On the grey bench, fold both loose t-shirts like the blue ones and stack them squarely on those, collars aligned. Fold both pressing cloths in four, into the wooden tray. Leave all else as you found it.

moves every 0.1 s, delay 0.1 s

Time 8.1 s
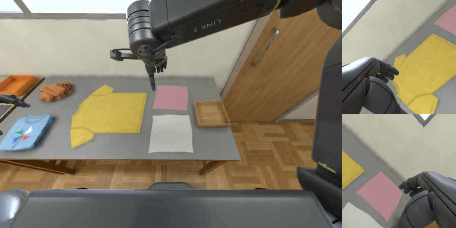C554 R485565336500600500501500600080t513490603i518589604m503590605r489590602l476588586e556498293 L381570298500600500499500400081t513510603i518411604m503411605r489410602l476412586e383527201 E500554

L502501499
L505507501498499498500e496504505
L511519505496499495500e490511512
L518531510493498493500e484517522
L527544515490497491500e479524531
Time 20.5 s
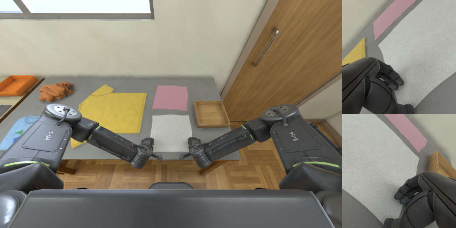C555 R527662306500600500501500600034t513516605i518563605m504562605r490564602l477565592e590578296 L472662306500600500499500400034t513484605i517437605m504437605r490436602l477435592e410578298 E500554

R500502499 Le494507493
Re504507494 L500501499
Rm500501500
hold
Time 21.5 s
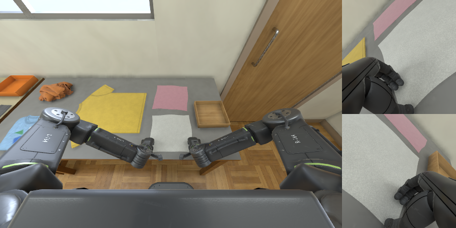C554 R527662307500600500501500600032t513517604i518561605m503562605r490561602l477563592e591580294 L472662306500600500499500400031t513482604i517439605m504438605r490439602l477437592e408580296 E500554

Rt502522494i500490498m500494498r500496500l500496500 Lt501481495i500510498m500505499r500504500l500504500
Rt502521494i500489498m500494499 Lt501483495i500511498m500506499r500503500l500504500
Rt501516495i500490498m500494499r500497500l500497500 Lt501490497r500504500l500504500
Rt500504499i500495499m500496500r500496500l500496500 Lt499512504i500497501m500500501r500501500l500501500
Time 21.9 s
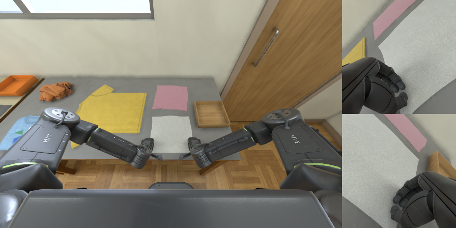C555 R527663306500600500501500600000t515540598i518551603m503555603r490557602l477558592e591580294 L472663306500600500499500400003t514462599i517450603m504444604r490444602l477443592e408580296 E500554

Rt498484506i500506502m500504502r500499500l500499500 Li500494502m500499502r500499500l500499500
Ri500504502m500502502r500499500l500499500 Lt499511504i500497502m500500502r500501500l500501500
Rt499490504i500505502m500503502r500497500l500497500 Lt500500501i500499501m500499501r500504500l500504500
Rt500503500i500501501m500500501 Lt501489498i500505499m500501500r500505500l500505500
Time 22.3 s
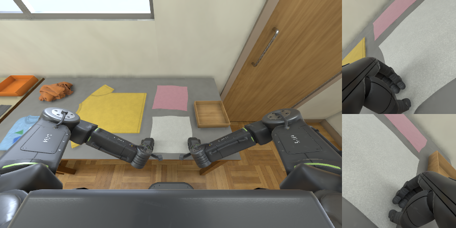C554 R527662307500600500501500600012t513529603i518553604m503555604r490554602l477556592e591580294 L472662306500600500499500400017t513474604i517446605m504444605r490446602l477444592e408580296 E500554

Rt501508498i500498500m500499500 Lt501483495i500508498m500504499r500504500l500504500
Rt501510497i500497499m500498500l500498500 Lt501485495i500508498r500503500l500503500
Rt501515494i500493498m500496499r500498500 Li500506498m500504499r500503500l500502500
Rt501511496l500498500 Lt500497499i500503499l500502500
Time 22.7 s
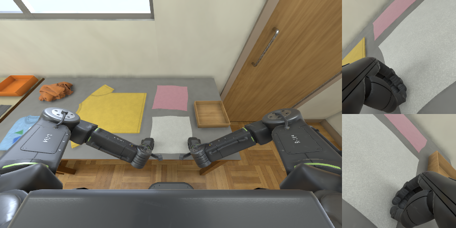C555 R527663307500600500501500600002t514537601i518550604m503553604r490551602l477553592e591580294 L472663306500600500499500400000t514460600i518452604m504448604r490450602l477448592e408580296 E500554

Rt499490504i500503502m500501502r500499500l500499500 Lt499511504i500498501m500502501r500499500l500499500
Rt499490504i500503501m500502501r500498500l500498500 Lt500505502i500499501m500499501r500501500l500502500
Rt500502499i500497499m500499500r500498500l500498500 Lt499509503i500498501m500499501r500499500l500499500
Rt500497502i500499501m500497501 Lt500499500i500499500m499500500r500502500l500502500
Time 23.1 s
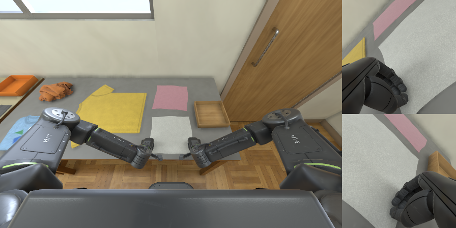C554 R527662307500600500501500600005t513533603i518550604m503552604r490549602l476551592e591580294 L472663306500600500499500400003t513466603i518452604m504449605r490451602l477450592e408580296 E500554

Lt501488496i500505498m500503499r500502500l500502500
Ri500500501m500498501 Lt503478490i499510496m500505498
Rt501508497i500497499m500499499r500497500l500497500 Lt503479489i499511496m500506498r500502500
Rt502517493i500492497m500496499r500496500l500496500 Lt503485492l500501500
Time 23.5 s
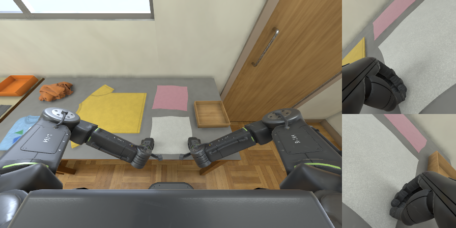C555 R527662307500600500501500600000t513535604i518547605m503548605r490548602l476549592e591580294 L472663306500600500499500400000t513458600i517453604m504452603r490453602l477451592e408580296 E500554

Rt501514494i500494498m500497499 Lt500512504i500498501m500498502r500499500l500499500
Rt500492502i500502501m500501501r500502500l501503500 Lt501507504i500499501r500501500l500501500
Rt500497503i500498501m500498501r500495500l501495500 Lt502497499i500504499m500501500l500502500
Rt500498502m500497501 Lt500501502i500502501m500503501r500505500l500505500
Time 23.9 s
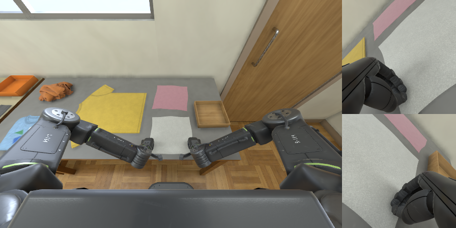C554 R527662307500600500501500600000t512536604i518546605m503546605r490545602l477547592e591580294 L472663306500600500499500400000t513463603i517453604m503452604r490454602l477452592e408580296 E500554

Rt500502501i500497501m500496501l500495500 Lt500500502i500502501r500505500l500505500
Rt500504500i500495500m500495500r500496500l500496500 Li500503501m500503501r500505500l500506500
Ri500494499m500495500 Lt500497500i500505500m500505500r500505500
Ri500497499m500498500 Lt500495500i500506499m500505500
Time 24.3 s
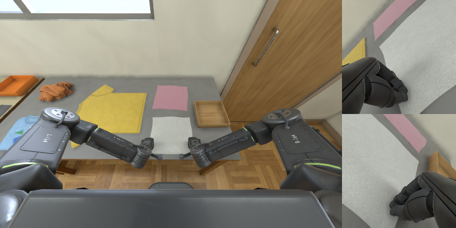C554 R527662307500600500501500600000t512537605i518544606m503541605r490539603l476540592e591580294 L472662306500600500499500400000t512464605i517455606m503456606r490460603l476459592e408579296 E500554

Rt502517494i498489496m501495498 Li500507498m500506499
Rt504531485i497482492m501492496 Lt501490497m500502499
Rt506538477i497477488m501489494 Lt503474489i498515493m501507496
Lt506463479i497522489m501511494
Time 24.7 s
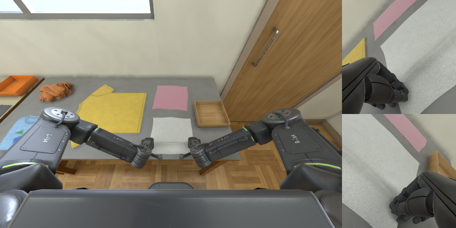C554 R527662307500600500501500600000t511541604i518541605m503540605r490538603l477540592e591580294 L472662306500600500499500400000t512462605i519457606m503459605r490462602l477460592e408579296 E500554

Ri497479489 Lt506462477i496522488m501511494
Ri497480489 L500501499
Lt506467479
Rt507533479
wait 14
R501499499 L500498499
R501496500 L500495500
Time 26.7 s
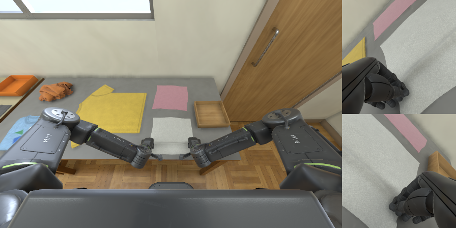C555 R527662307500600500501500600000t511542604i518540605m504540605r490538603l477540592e591580294 L472663306500600500499500400000t512456603i519460605m504460605r490462602l477460592e408580296 E500554

R501493501 L500492501
R500489501 L500489501
R500488501 L500488501
R499487501 L500487501
